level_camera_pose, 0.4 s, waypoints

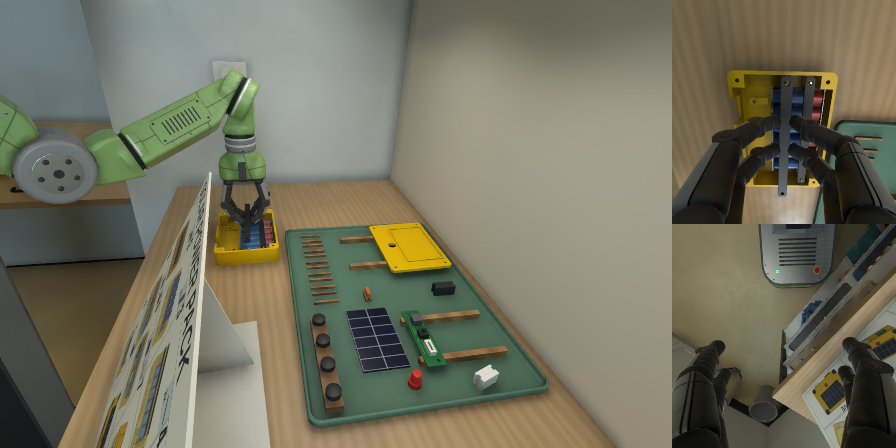R -382 275 81, 0 100 0, 63 0 78, 126, tips 18 -74 147, 18 74 147, -18 74 147, -18 -74 147. L -178 380 701, 0 100 0, 98 0 22, 7, tips 19 13 146, 18 -11 146, -18 -11 146, -18 12 146. Base. Camera 1237, 2 49 87, 100 -5 0
R404569270500600500563500578126t500500500i500500500m500500500r500500500 L455595425500600500598500522007t500500500i500500500m500500500r500500500 B500500500

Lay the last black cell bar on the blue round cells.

R405569270500600500563500578126 L455599425501600499597499524000t500492497i500512495m500512494r500488495
